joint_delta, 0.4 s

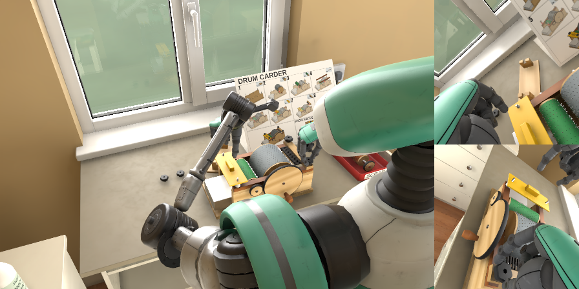R joints 67 58 -67 101 99 -64 -40, 473 -163 988, 1 -1 -100, 25 97 -1, 3, tips 1 34 125, 28 60 125, 6 45 70, -10 42 63, -22 41 56. L joints 56 22 -45 102 26 -99 46, 542 72 1053, -1 3 -100, -100 -1 1, 35, tips 15 -12 124, 15 -81 125, 7 -43 74, -10 -41 66, -21 -39 60. Torso joints 320. Base. Camera -215 331 1655, 77 -22 -59, -31 -95 -5

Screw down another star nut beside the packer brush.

R500500499501499500501497t508507499i496495498m500500499r500500500l500500500 L500500500500500500500501t500500500i500500500m500500500r500500499l500500500 B500500500
